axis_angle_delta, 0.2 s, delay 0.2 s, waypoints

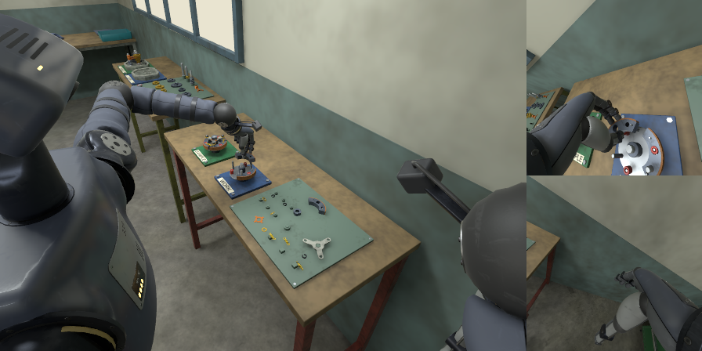R 505 -275 356, 0 0 -100, 100 0 0, 96, tips 15 -12 123, 21 106 124, 4 106 125, -13 107 122, -28 104 102. L 451 556 97, 0 0 -100, -65 -76 0, 17, tips 15 -30 124, 24 -62 125, 6 -62 125, -10 -43 56, -22 -42 51. Base. Camera 234 -338 672, 24 77 -60, 95 -30 0

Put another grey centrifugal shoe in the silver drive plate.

right position: 0.0 0.0 0.1
left position: 0.0 0.0 -0.5; rotation: 0.07 0.02 -1.00 0.5; gripper: 0.2; thumb: 0.2 -1.6 -0.5; index: -0.2 0.9 -0.3; middle: 0.0 0.8 -0.3; ring: 0.0 0.1 0.1; little: 0.0 0.0 0.1
base: 0.0 0.0 0.0
